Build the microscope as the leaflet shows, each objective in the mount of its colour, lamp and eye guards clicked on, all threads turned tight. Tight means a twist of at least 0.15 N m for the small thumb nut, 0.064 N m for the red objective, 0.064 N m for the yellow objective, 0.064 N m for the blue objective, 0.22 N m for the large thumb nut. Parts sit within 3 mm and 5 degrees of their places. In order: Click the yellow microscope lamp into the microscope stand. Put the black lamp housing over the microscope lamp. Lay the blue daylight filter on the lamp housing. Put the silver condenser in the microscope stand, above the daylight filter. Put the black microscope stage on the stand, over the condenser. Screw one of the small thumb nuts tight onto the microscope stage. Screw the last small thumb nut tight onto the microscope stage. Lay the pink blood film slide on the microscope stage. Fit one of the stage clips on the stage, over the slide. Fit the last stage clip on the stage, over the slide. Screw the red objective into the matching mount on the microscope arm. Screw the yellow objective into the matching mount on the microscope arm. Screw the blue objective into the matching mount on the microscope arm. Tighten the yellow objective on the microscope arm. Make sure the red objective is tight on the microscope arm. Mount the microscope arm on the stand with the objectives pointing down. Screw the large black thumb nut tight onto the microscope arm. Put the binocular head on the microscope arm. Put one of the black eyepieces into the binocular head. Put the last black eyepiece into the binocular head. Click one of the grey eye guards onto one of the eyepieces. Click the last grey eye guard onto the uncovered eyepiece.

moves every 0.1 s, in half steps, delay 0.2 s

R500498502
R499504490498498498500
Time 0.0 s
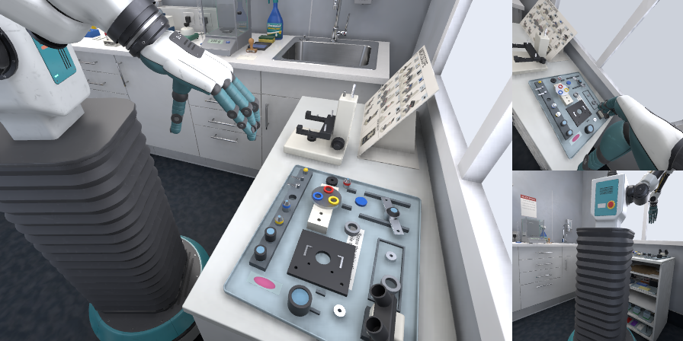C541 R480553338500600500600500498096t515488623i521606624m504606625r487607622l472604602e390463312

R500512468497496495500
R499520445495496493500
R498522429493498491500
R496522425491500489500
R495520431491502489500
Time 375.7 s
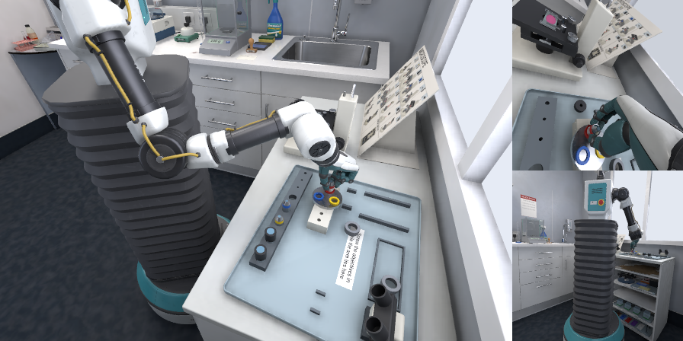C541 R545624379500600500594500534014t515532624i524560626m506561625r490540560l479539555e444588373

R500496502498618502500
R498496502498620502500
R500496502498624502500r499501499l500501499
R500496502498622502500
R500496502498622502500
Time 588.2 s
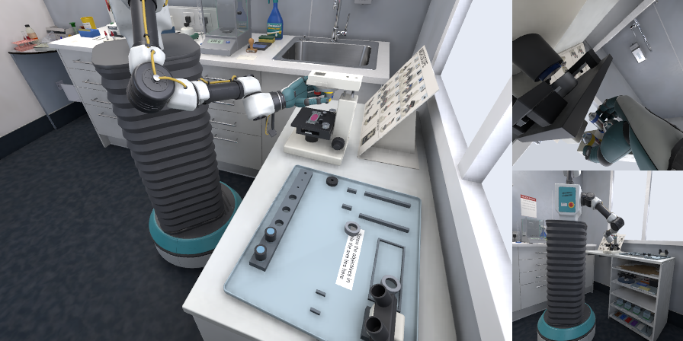C541 R552590442589478460542501591057t517512624i522584625m505584625r488593622l472604603e433564405

R500514502
R500516502
R500514502
R500514502
R500512502
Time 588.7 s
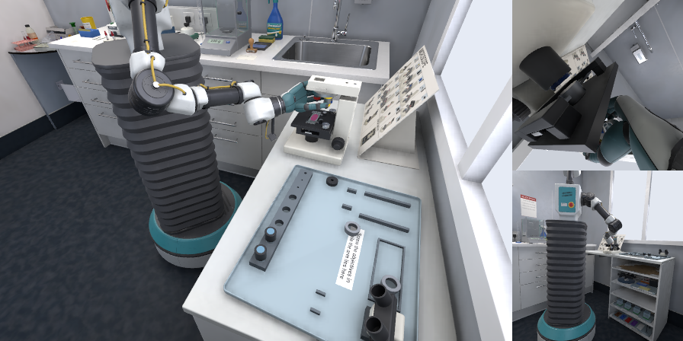C541 R552595442589478459542501591057t517512624i522584625m505584625r488593622l472604603e430570410

R500508502
hold
hold
hold
hold
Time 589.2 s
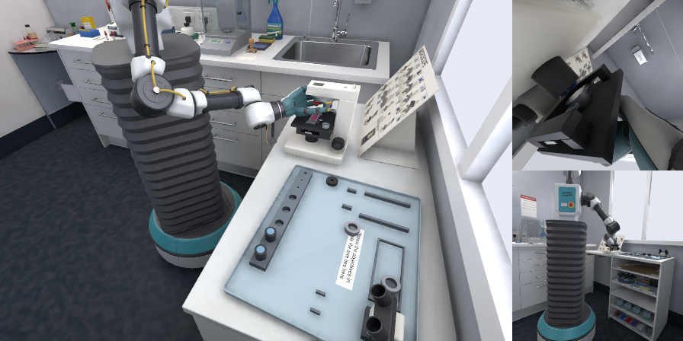C541 R552598442589478459542501591057t516512624i521584625m505584625r488592622l472604603e429573413

hold
Rr500496500
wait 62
Ri499485499
hold
hold
hold
hold
hold
hold
hold
hold
hold
hold
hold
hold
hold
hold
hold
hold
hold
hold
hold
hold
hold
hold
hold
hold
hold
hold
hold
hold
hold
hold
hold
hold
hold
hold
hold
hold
Rt497524496i500486499
Rt498512499i500493500m500496500r500498500
Rt500499500i500501500m500501500r500501500
Rt500498500i500502500m500502500r500503500
Rt500496500i500504500m500504500r500505500
Rt499488500i499512500m500511500r500511500
R498498502502500500500t499485500i499513500m500513500r500509500l500501500
Rt499489500i499508500m499508500r500504500
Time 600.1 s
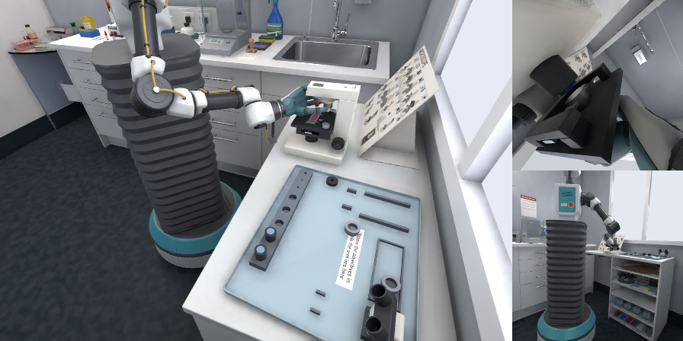C541 R552597442589478459542501591064t516508625i522587626m505587625r488597622l472604603e429572413

R500498502500500500500t499496500r500497500
Rt500501500r500494500
R497498504
R480498511l500502499
R459498521
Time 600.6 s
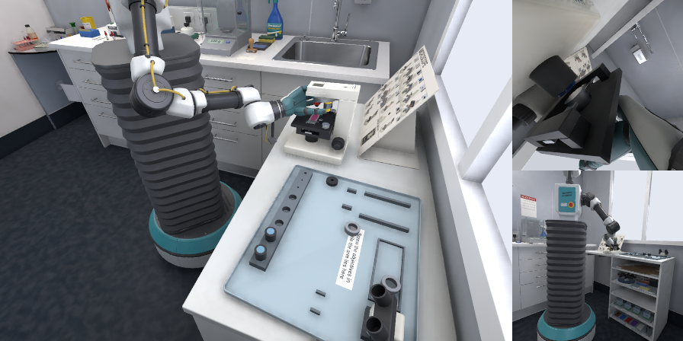C541 R552597442589478459542500591087t515496625i521598626m504597626r488599622l472603603e429572413

R437496532
R426496536
R424496536l500499500
R433496533l500497502
R452496526l500496503
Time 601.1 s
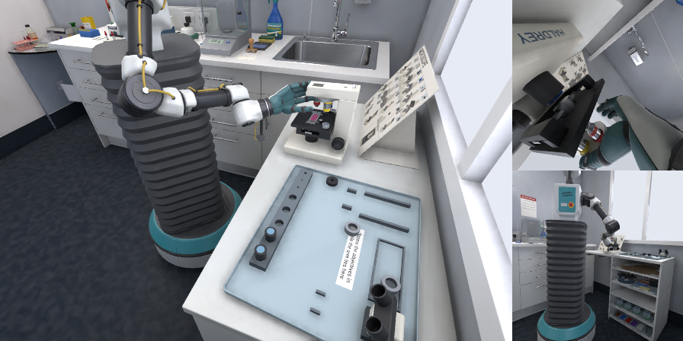C541 R538597448589478459542500591086t515496625i521598626m504597626r488598622l472605602e417572412

R471498518l500496503
R487498508l500496502
hold
hold
hold
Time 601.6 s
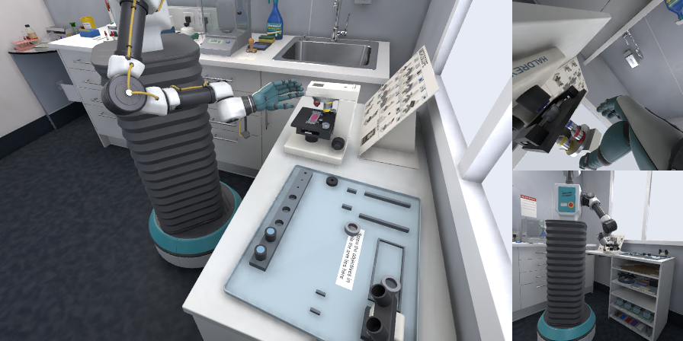C541 R529597452589478459542500591086t515497625i521598626m504597626r488598622l472598606e410572414

Rl500502499
hold
R501498504
R503500506
hold
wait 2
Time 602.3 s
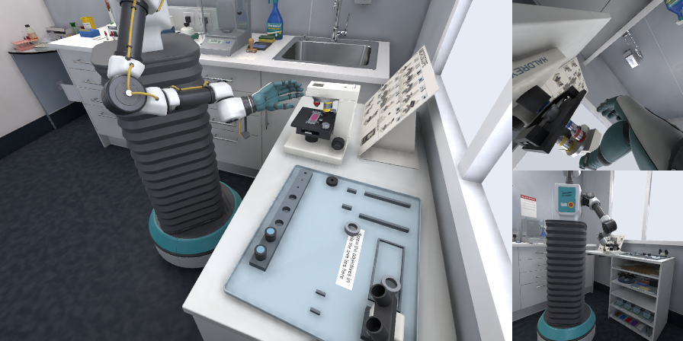C541 R529597452589478459542500591086t515497625i521598626m504597626r488598622l473596607e410573415

R501496496500496498500
R499496492501494496500
R499496490503492494500
R499494490505492495500
R499494490503490494500
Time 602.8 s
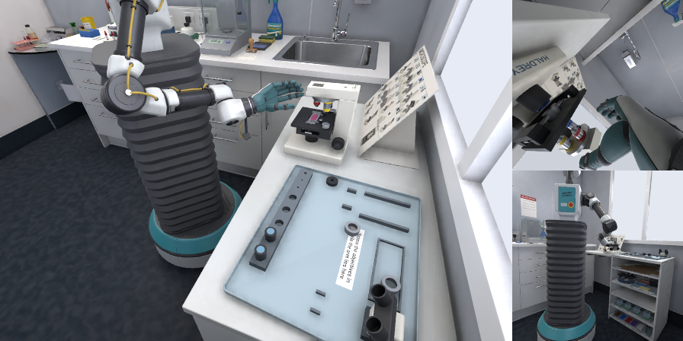C541 R529597451590476462538498592086t515497625i521598626m504597626r488598622l473596607e410572414

R499494490503490494500
R499496490503492494500
R499496490503492496500
R499496490503492496500
R500494488503492494500
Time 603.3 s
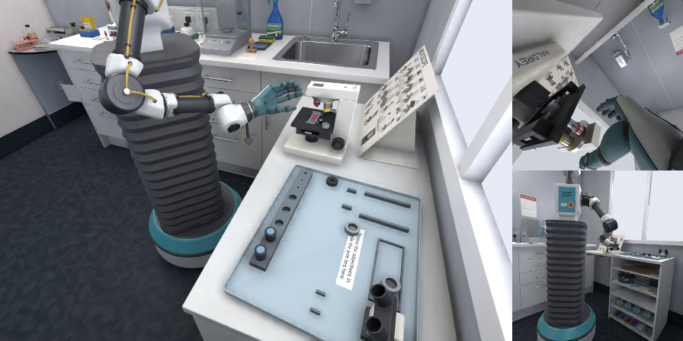C541 R528596448591473469530494595086t515497625i521598626m504597626r488598622l473596607e410571413

R499494490503492494500
R499496490503492494500
R499496490503492494500
R499494490503492494500
R499494490503492494500
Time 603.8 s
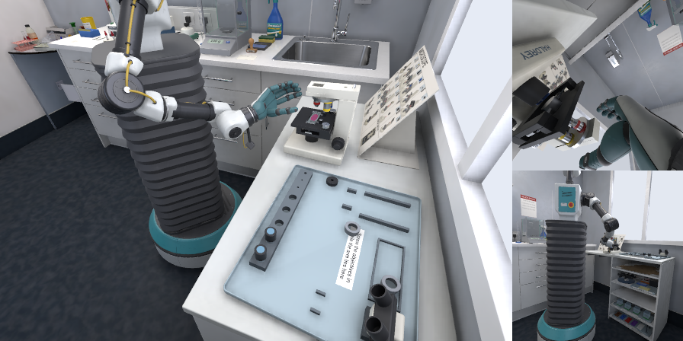C541 R528595445592470475523490597086t515497625i521598626m504597626r488598622l473596607e411569411

R499494490503492494500
R501496494
hold
R501498504500500500500
hold
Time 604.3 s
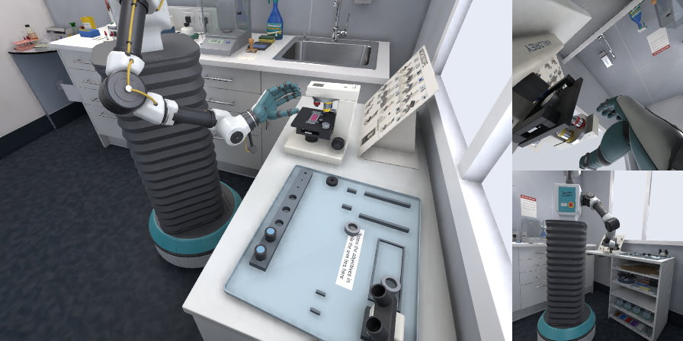C541 R528595442592467480517487598086t515497625i521598626m504597626r488598622l473596607e413569410

hold
R502472500508502497500
R506448497519504494500
R516430488531506496500
R523426479538508501500
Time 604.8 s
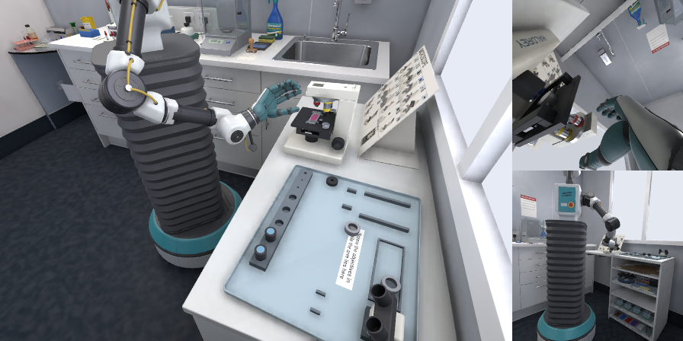C541 R528590442591467477518481596086t515497625i521598626m504597626r488598622l473596607e414566408

R526440473539512509500
R526460475536514517500
R521478483527512522500
R514486490519510523500
R506492497512508518500
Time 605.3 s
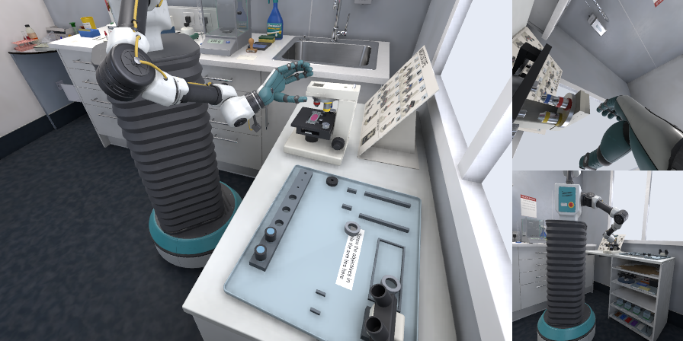C541 R534578435591485460529455584086t515497625i521598626m504597626r488598622l473596607e430546393

R504496501506508513500
hold
R500496502501502504500
hold
hold
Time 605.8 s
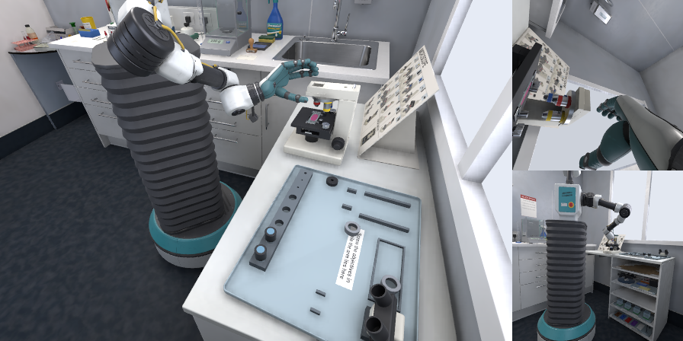C541 R535578434589497455538453580086t515497625i521598626m504597626r488598622l473596607e442534390

R502498502
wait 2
Rt500499500i501501500m500501500r500499500
Rt500496500i501504500m501503500r499482498l500494502
Rt500494499i502506499m502506500r500453482l503468501
Rt500493499i502506499m502508500r502446457l506445480
Rr503465450l506453456
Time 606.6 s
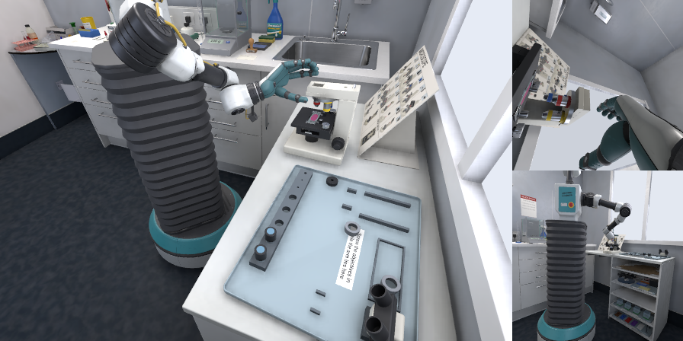C541 R535578434590498455538453580092t515494625i522601626m504599626r487586621l473591609e443533390

Rt500497499r502488463l502478454
hold
Rr500500495
Rl500501497
Rl501500498
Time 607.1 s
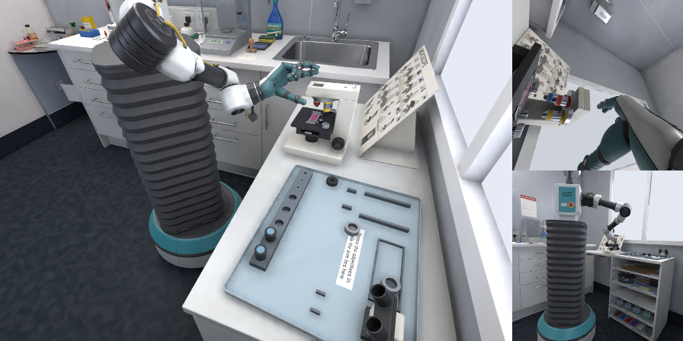C541 R535578434590498455538453580096t515488623i523605624m506606626r490540567l478538562e443533390

Rl501500499
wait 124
R494510529505488505500
R490520557511476512500
R488522571512470514500
R491516569512468514500
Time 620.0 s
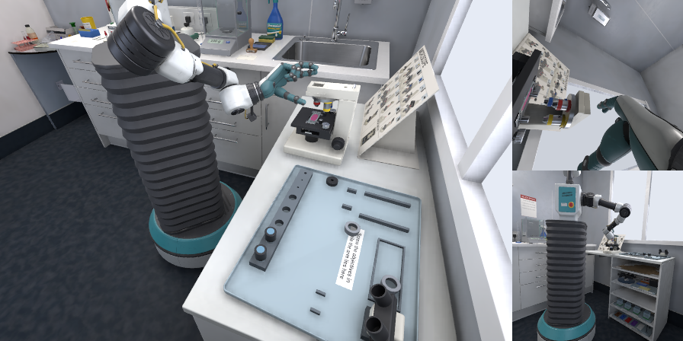C541 R534581439593503462534452581096t515488623i523606624m506606626r490540566l479539560e439537391

R495516568512468514500
R497516566510470514500
R500514563508470515500
R502512561506470515500
R504510559504472515500
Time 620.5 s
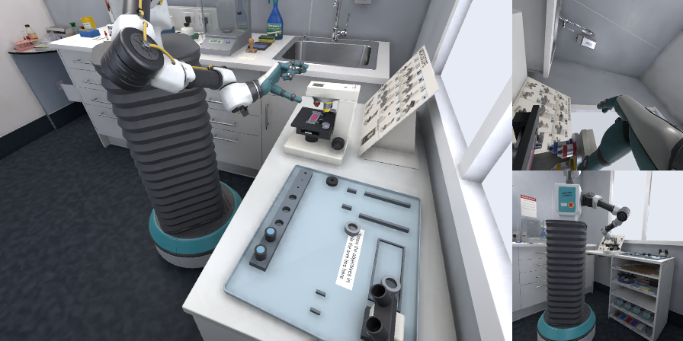C541 R532586456598516488519447583096t515488623i523606624m506606626r490540566l479539560e433545393

R505510555504474515500
R505508551502474516500
R507508549502474518500
R510508546500476518500
R512510542499478520500
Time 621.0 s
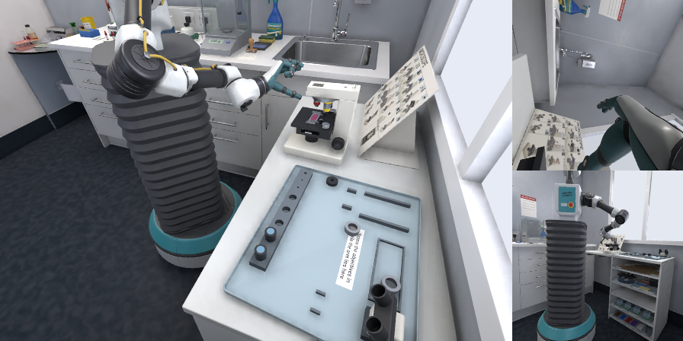C541 R533589471595530512506446584096t515488623i523606624m506606626r490540566l479539560e433550396

R513508538497480520500
R513504536495482520500
R514502532495484522500e521514511
R516502530495484524500e525512511
R517500526493486525500
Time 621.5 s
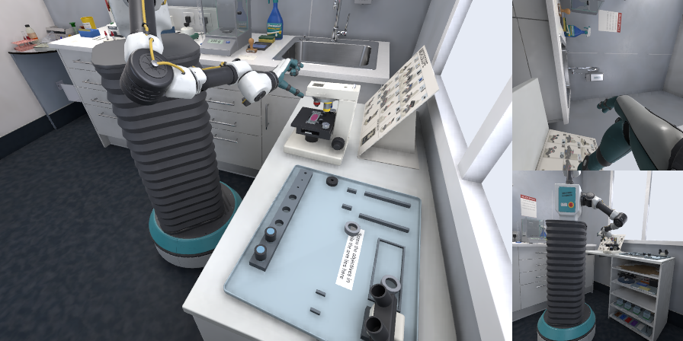C541 R537593480585546527501449586096t515488623i523606624m506606626r490540566l479539560e436556400

R517498523493488525500
R518496519493492525500
R518494517492494527500
R516492514490496529500
R517490510490496529500
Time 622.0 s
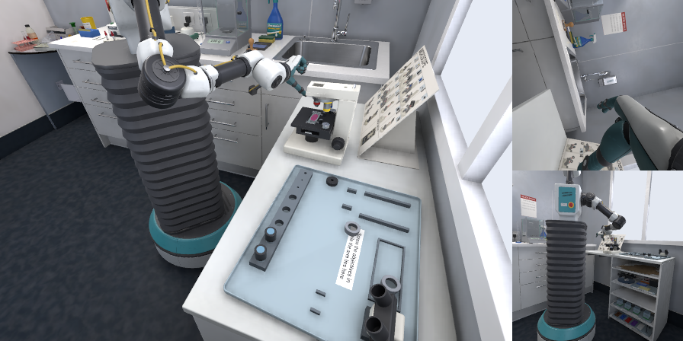C541 R541594485569565530504455589096t515488623i523606624m506606626r490540566l479539560e442561404

R515486508490500529500
R515484506490502531500
R512480504490504531500
R510476501490506531500
R506470501490508531500
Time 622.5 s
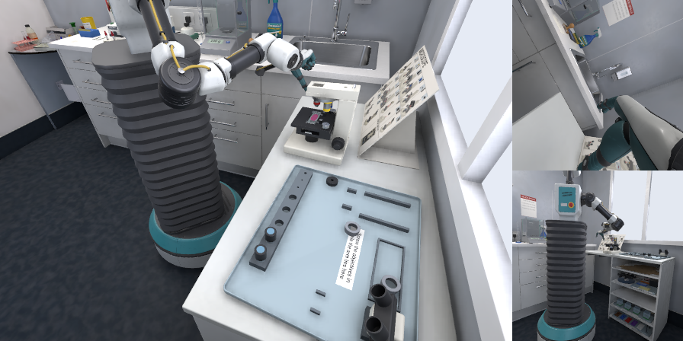C541 R544592486549584524514465593096t515488623i523606624m506606626r490540566l479539560e451563409

R502466502489510533500
R498464502489512533500
R494460501489512533500
R490456501488514533500
R484452500488514533500
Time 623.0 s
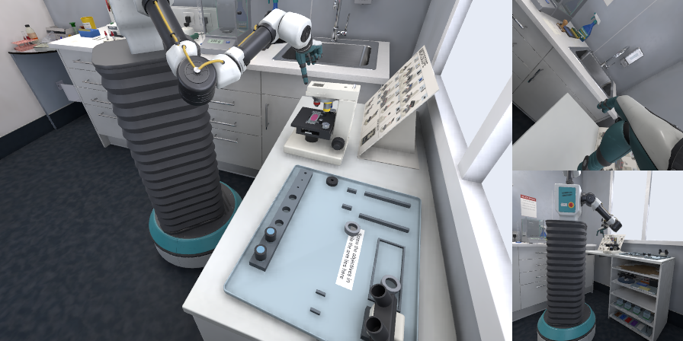C541 R544584485525596512531480593096t515488623i523606624m506606626r490540566l479539560e461565416

R480446501486516532500
R476448501486516528500
R484464502489512519500
hold
hold
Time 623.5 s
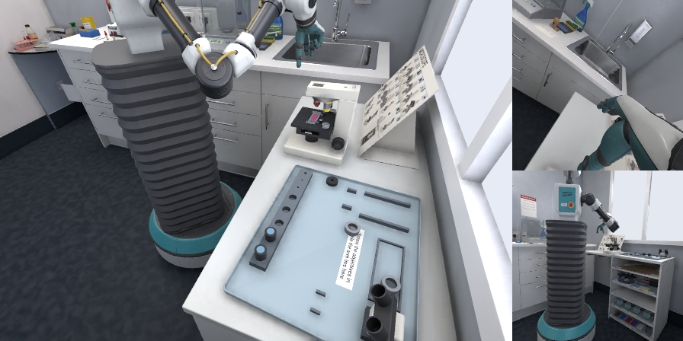C541 R538573484501600500545499589096t515488623i523606624m506606626r490540566l479539560e471565424

R498498500
hold
hold
hold
hold
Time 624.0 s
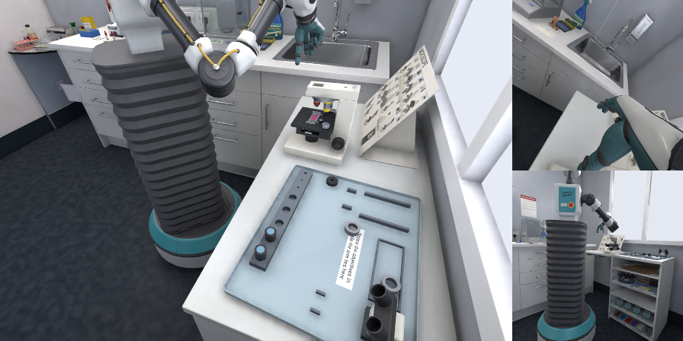C541 R538573484501600500546500589096t515488623i523606624m506606626r490540566l479539560e471565425

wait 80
R497486504t500514501i500488501m500491499
R497474504t500517501i500485501m500488499
R498470502t500515501i500487500m500488500
R498476502t500513500i500489500m500487500
R500484502t500514500i500488500m500487500
Rt500507500i500488500m500488500
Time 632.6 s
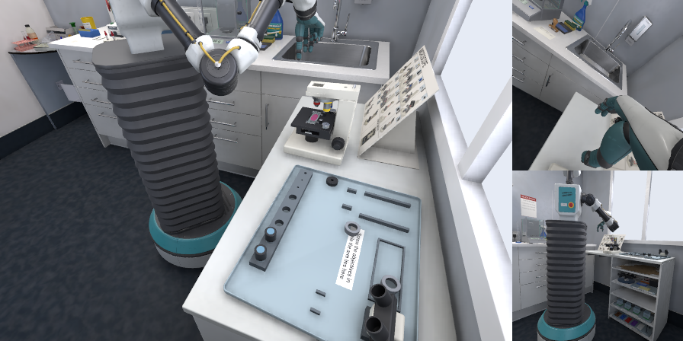C541 R538569484501600500546500589069t515506624i523589625m506592625r490540566l479539560e473563424

Rt500504500i500495500m500490500
Rt500503500i500496500m500495500
Rm500496500
Rt500501500m500499500
Rt500510499i500494499m500494499r500500498l500501498
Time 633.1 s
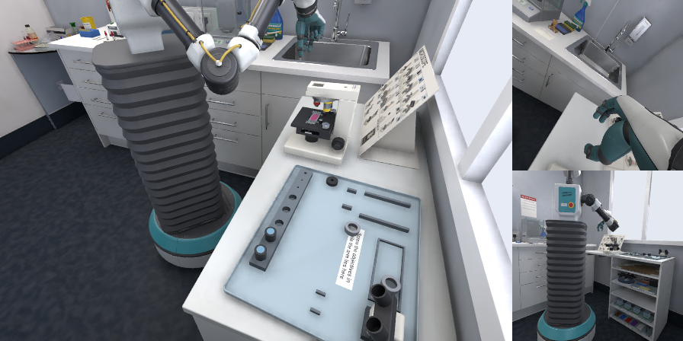C541 R538568484501600500546500589046t515517624i523577625m506577625r490540566l479539560e473563425

R496496501t500504500i500497500m500498500r501500500l500500499
Rt500499500i500501500m501501500r500500501
Rl500500501
hold
hold
hold
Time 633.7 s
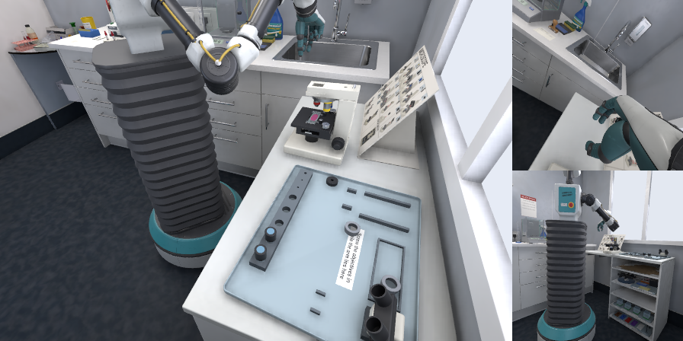C541 R538568484501600500546500589043t515518624i523576625m507576625r490540566l479539559e473562424

B500499500
B498496500
R498498502 B496491500
B494486500
B493481500
B491477500
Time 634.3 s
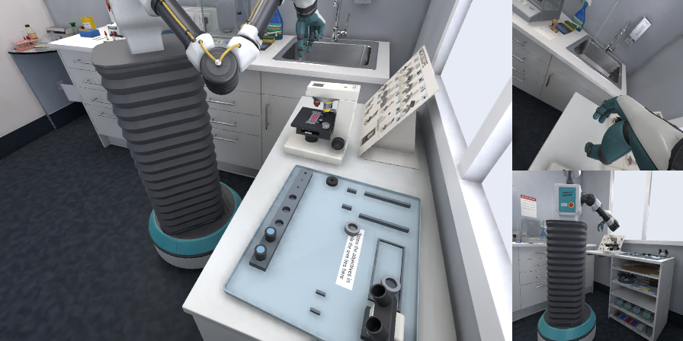C541 R538568482500600500546500589045t515517624i523576625m507577625r490540566l478539560e473562420

B489473500
B488470501
B487467501
B485464500
B484462500
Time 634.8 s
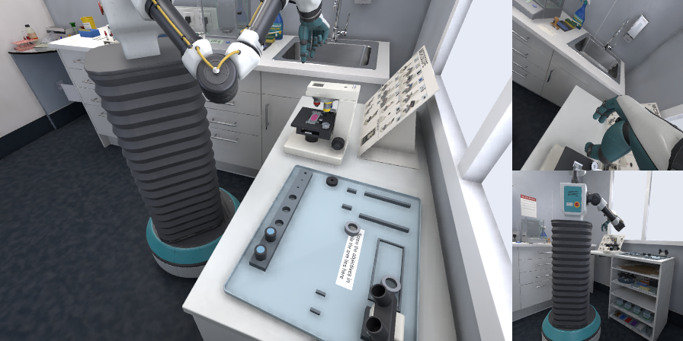C541 R538568466500600500546500589045t515517624i523576625m507577625r490540566l478539560e474562404

B484460500
B484459501
B484459501
B484459500
B484460500
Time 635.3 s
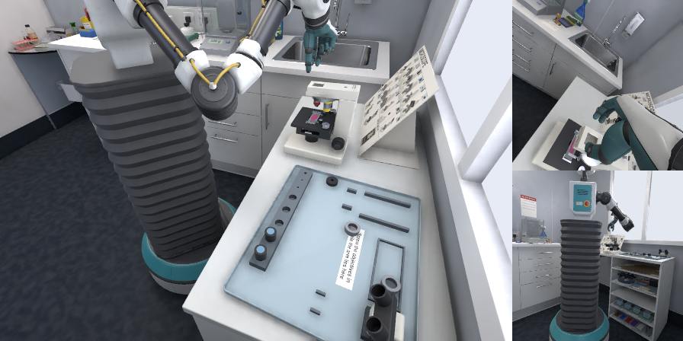C541 R539568443501600500545500589045t515517624i523576625m507577625r490540566l478539560e475562381

B484462500
B485463501
B486465500
B487469500
B488472500
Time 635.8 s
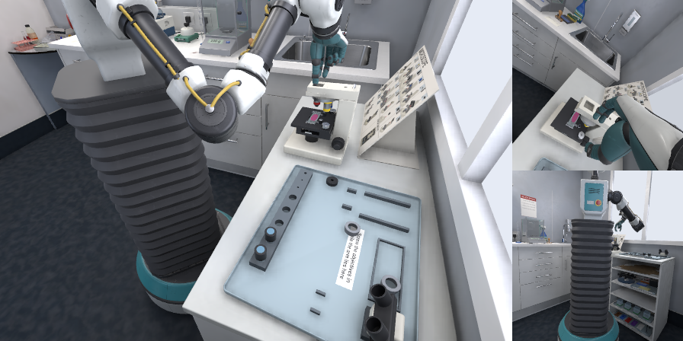C541 R539568421501600500545500589045t515517624i523576625m507577625r490540566l478539560e475562359

B490475501
B492480500
B494484500
B496489500
B498494500
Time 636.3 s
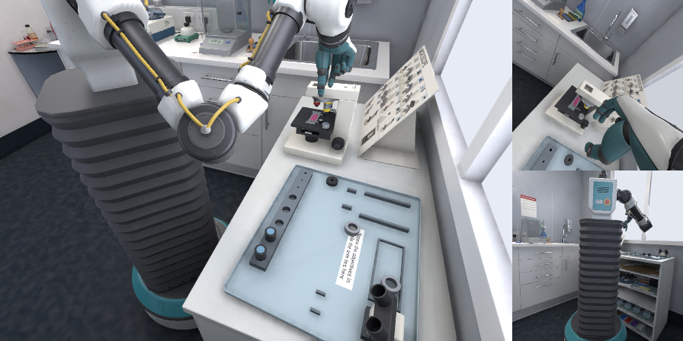C541 R540568406501600500545500589045t515517624i523576625m507577625r490540566l478539560e476563346

hold
hold
hold
hold
hold
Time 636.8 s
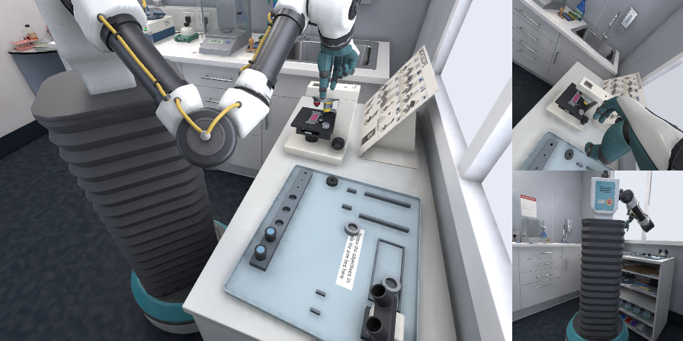C541 R540568405501600500545500589045t515517624i523576625m507577625r490540566l478539560e476563344

hold
hold
hold
hold
R502512500500508500500
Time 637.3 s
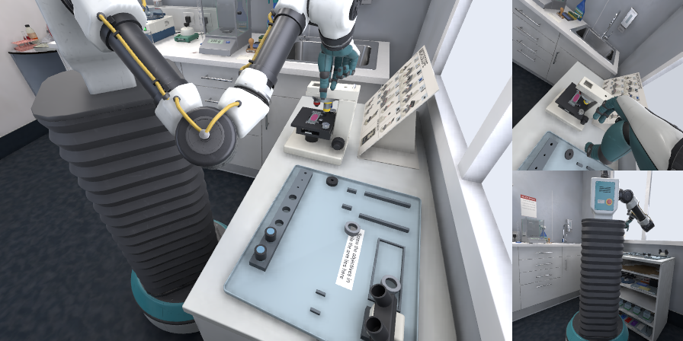C541 R540568404500600500545500589045t515517624i523576625m507577625r490540566l478539560e476562344

R505532497500520500500
R509558493500534500500
R513574492500544500500
R517592490500554500500
R520604489500560500500
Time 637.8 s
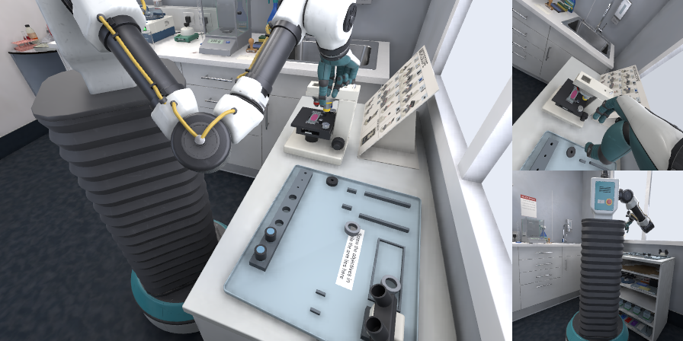C541 R542577403500600500560500580045t515517624i523576625m507577625r490540566l478539560e469569346

R520608487498562500500
R520610485498564500500
R520608487498562498500
R520606487498560498500
R518596488498556500500
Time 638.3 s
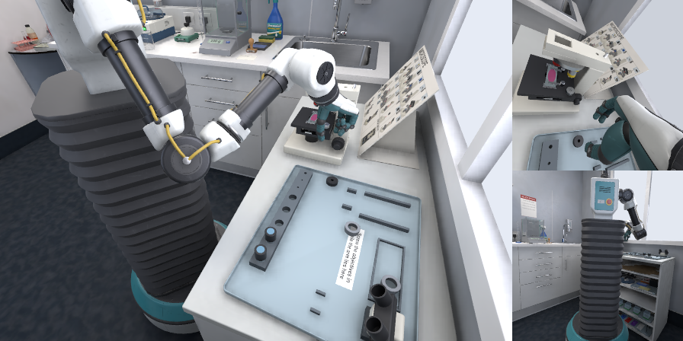C541 R547604399499600501592501539045t515517624i523576625m507577625r490540566l478539560e455586364

R515582490498548500500
R513566492498540498500
R511552495498530498500
R506534497500522498500
R504520499500514500500
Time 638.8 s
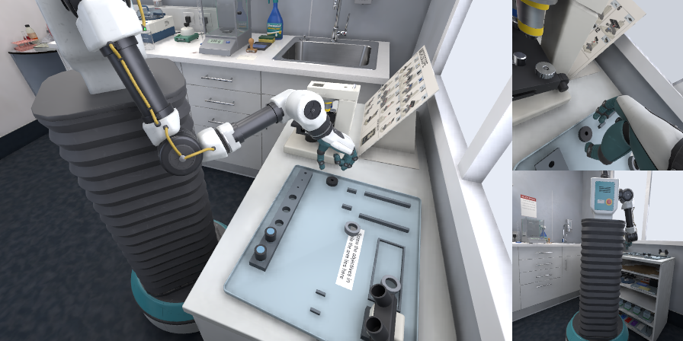C541 R551626396500600500600500498045t515517624i523576625m507577625r490540566l478539560e450590378

R502508500500508500500
hold
R498498502
hold
hold
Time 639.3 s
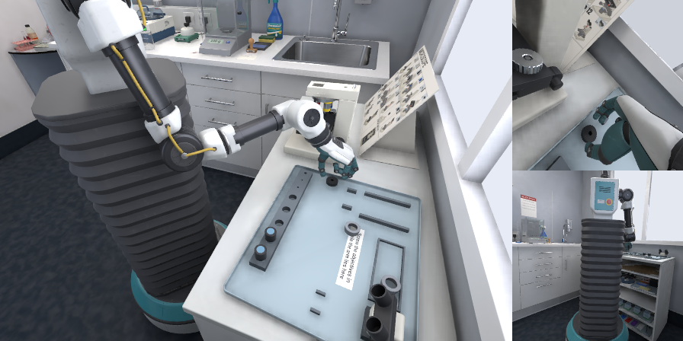C541 R552630396500600500599500489045t515517624i523576625m507577625r490540566l478539560e451591380

hold
hold
R500496500
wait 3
R496510499
R496524497
R496528499
R498522502
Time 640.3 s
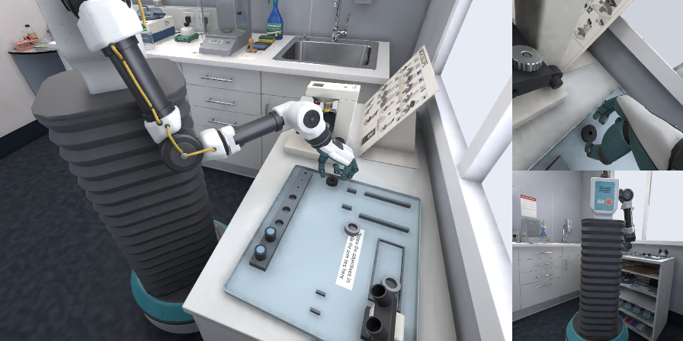C541 R552633395500600500599500489045t515517624i523576625m507577625r490540566l478539560e450591379

hold
hold
R500496500
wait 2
Rt500506500i500495500m500496500
hold
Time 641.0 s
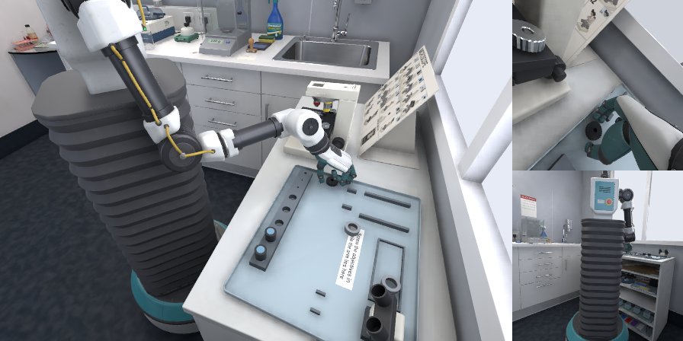C541 R552636395500600500599500489045t515517624i523576625m507577625r490540566l478539560e450591380

Ri500495500m500496500
Rt500504500i500495500m500496500
Rt500504500i500495500m500496500
R498498502i500495500m500496500
Rt500499500i501500500m500496500
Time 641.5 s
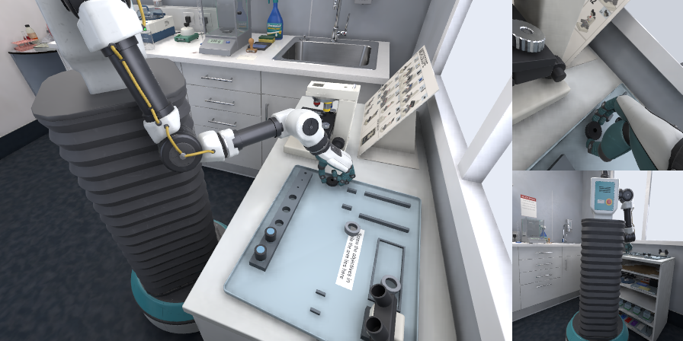C541 R552636395500600500599500489031t515524624i523568625m507570625r490540566l478539560e450591380

Rm500496501
Rt500499500i500501500m500496501
Rm500495500
Rt500502500i499499500m500499499
Rt500508498i499496499m499497498r500500499l501500499
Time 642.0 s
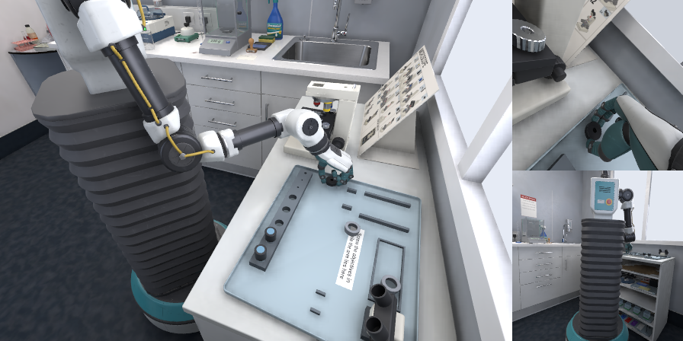C541 R552636395500600500599500489029t515523625i524569626m507565626r490540566l478539560e450591380

Rt500511498i499495499r500500497l501500497
Rt500509498i500496499m500496499
R500490502t501510498i500495499m500495498r500500497l501500497
R500482502t501511498i500494499m500494498r500500497l501500498
R500462502498498498500t501512497l500500498
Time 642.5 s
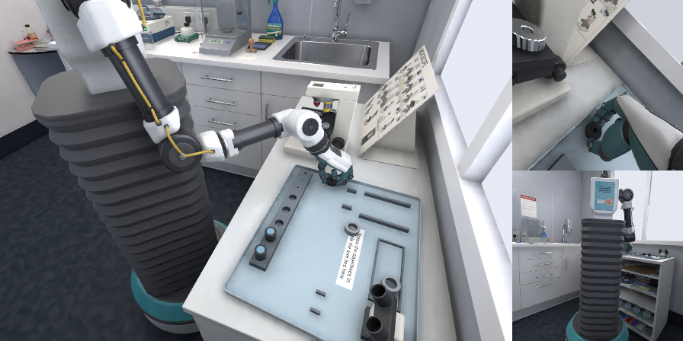C541 R552636395500600500599500489026t515525624i524567625m506565625r490540563l479539557e450591380

R498442502498496500500t501513497i499493498m500493498r500500497l500500498
R499414504500486500500l500500498
R503386508500472500500r500501497l500501498
R506368515500460500500t501514497r500501497l500501498
R507364525500452500500t501516496i499492498m499492497l500501498
